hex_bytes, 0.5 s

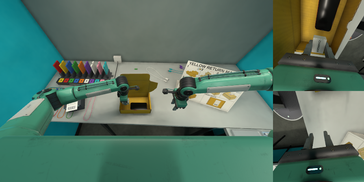R 243 580 284, 0 100 -1, 0 1 100, 35. L -83 656 362, 1 100 -1, 1 -1 -100, 39. Base. Head 0 55. Camera 732, 0 82 57, 100 0 0

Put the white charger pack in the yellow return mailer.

800800800800800800ADB7F97FEA88800800800AB3800800800800800
